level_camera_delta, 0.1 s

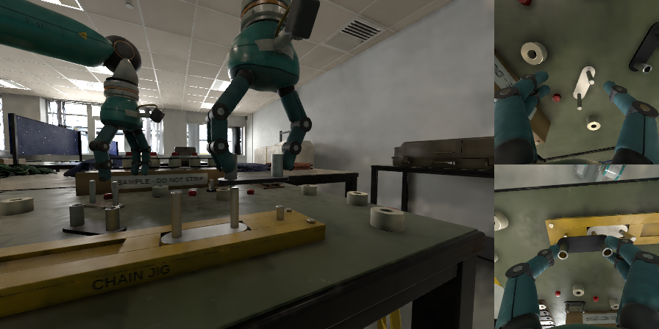R 21 2 216, 0 100 0, -93 0 -38, 66, tips 0 -33 146, 12 49 146, -12 50 146. L -260 29 370, 0 100 0, -1 0 -100, 83, tips 0 51 145, 12 -50 147, -12 -49 147. Base. Camera 102, 0 5 100, 100 0 0

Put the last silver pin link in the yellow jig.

R500499500500500500485t500512498i500491500m500490500 L500500499500497500501t500500500m500499500
